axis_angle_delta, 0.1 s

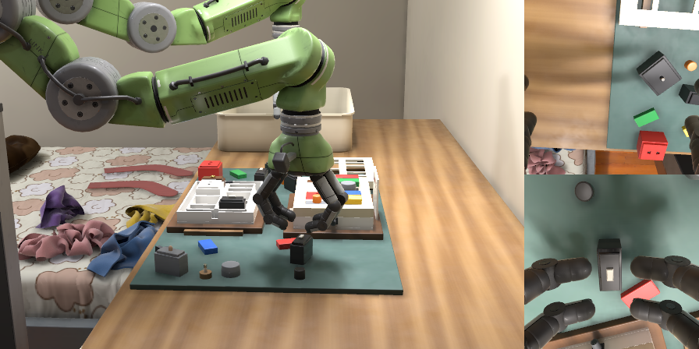R 500 -159 60, -1 1 -100, -95 33 1, 27, tips 18 -21 131, 18 21 131, -18 22 130, -18 -21 131. L 472 380 150, 0 0 -100, 0 -100 0, 126, tips 18 74 147, 18 -74 147, -18 -74 147, -18 74 147. Base. Camera 495 -1186 430, -5 96 -27, 100 5 -2

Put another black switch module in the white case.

right position: 0.0 0.1 -0.1; rotation: -0.60 -0.80 0.01 0.4; gripper: 2.6; thumb: 0.0 0.0 0.0; index: 0.0 0.0 0.0; middle: 0.0 0.0 0.0; ring: 0.0 0.0 0.0
left position: 0.0 0.0 0.0
base: 0.0 0.0 0.0
